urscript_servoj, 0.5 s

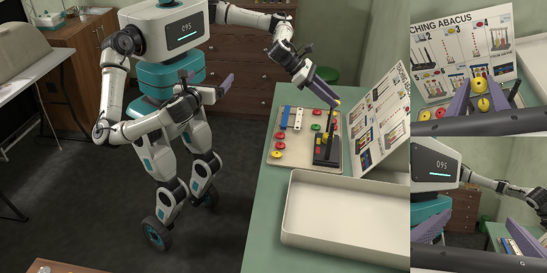R joints 28 39 -14 105 -46 89 -62, 345 -99 1110, -34 94 -7, 94 35 3, 128. L joints 81 25 -83 89 30 -85 -97, 680 156 1006, 75 24 -62, 31 -95 0, 37. Torso joints 374. Base. Camera 1070 -919 1645, -56 59 -58, 75 65 -6
servoj([0.4940, 0.6881, -0.2499, 1.8333, -0.8047, 1.5532, -1.0894]) # right
rq_move(0) # right
servoj([1.4061, 0.4312, -1.4487, 1.5574, 0.5222, -1.4901, -1.6945]) # left
rq_move(182) # left
set_torso([0.374])
set_base([0.000, 0.000, 0.0000])

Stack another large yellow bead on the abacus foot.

servoj([1.3666, 0.4317, -1.4699, 1.5518, 0.4845, -1.4630, -1.6657]) # left
rq_move(201) # left
set_base([0.000, 0.000, 0.0001])
